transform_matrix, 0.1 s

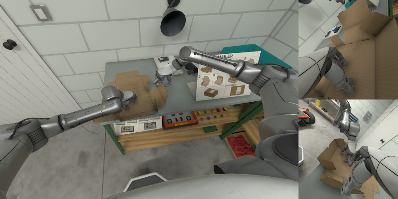R 615 -205 927, 1 12 -99, 5 99 12, 28, tips 14 17 124, 17 76 123, 6 47 79, -11 43 71. L 623 -9 786, 1 -1 -100, -66 75 -2, 28, tips 15 -20 122, 16 -82 123, 7 -47 80, -11 -43 72. Base. Head -13 51. Camera 127 -19 1442, 61 -14 -78, -23 -97 0
right matrix: -0.999 0.048 0.012 0.615 0.049 0.991 0.121 -0.205 -0.006 0.122 -0.993 0.927; gripper: 0.028; thumb: 0.014 0.017 0.124; index: 0.017 0.076 0.123; middle: 0.006 0.047 0.079; ring: -0.011 0.043 0.071
left matrix: -0.753 -0.658 0.012 0.623 -0.658 0.753 -0.011 -0.009 -0.002 -0.016 -1.000 0.786; gripper: 0.028; thumb: 0.015 -0.020 0.122; index: 0.016 -0.082 0.123; middle: 0.007 -0.047 0.080; ring: -0.011 -0.043 0.072
base: 0.000 0.000 0.000
head: -0.228 0.890

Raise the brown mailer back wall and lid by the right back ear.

right matrix: -0.998 0.043 0.053 0.645 0.049 0.992 0.112 -0.195 -0.048 0.115 -0.992 0.936; gripper: 0.027; thumb: 0.015 0.019 0.122; ring: -0.011 0.044 0.071
left matrix: -0.757 -0.654 -0.001 0.620 -0.654 0.757 0.002 -0.006 0.000 0.002 -1.000 0.772; gripper: 0.036; thumb: 0.014 -0.014 0.124; index: 0.016 -0.085 0.125
